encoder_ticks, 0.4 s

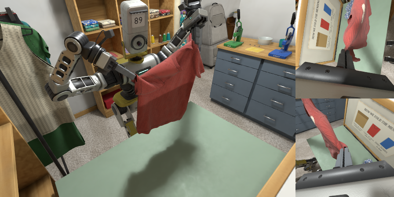R joints 131 67 -80 92 -57 84 -30, 426 -269 1255, 54 59 -60, 83 -46 30, 2. L joints 154 32 -106 81 -47 76 -49, 431 78 1297, 50 -43 -75, -81 7 -58, 2. Torso joints 323. Base. Camera 895 -536 1523, -67 47 -57, 61 79 -7
3540,2815,1142,3093,1394,3003,1706,2,3803,2412,839,2974,1510,2913,1490,2,323,0,0,2048

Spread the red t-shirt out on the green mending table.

3453,2925,1141,3210,1433,2895,1672,0,3807,2359,845,2935,1494,2946,1455,0,323,0,0,2048
